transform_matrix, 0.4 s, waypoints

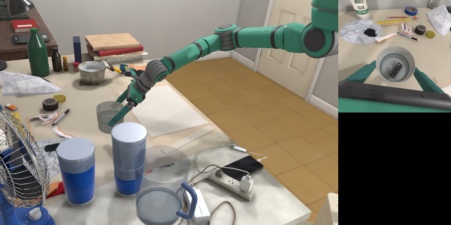R 791 127 69, 60 23 -77, 36 -93 0, 128. Camera 287 1130 775, 21 -83 -52, -95 -30 8
matrix: 0.720 0.355 0.596 0.791 0.271 -0.935 0.230 0.127 0.639 -0.004 -0.769 0.069; gripper: 0.128

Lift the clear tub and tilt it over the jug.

matrix: 0.717 0.354 0.600 0.815 0.271 -0.935 0.228 0.135 0.642 -0.001 -0.767 0.040
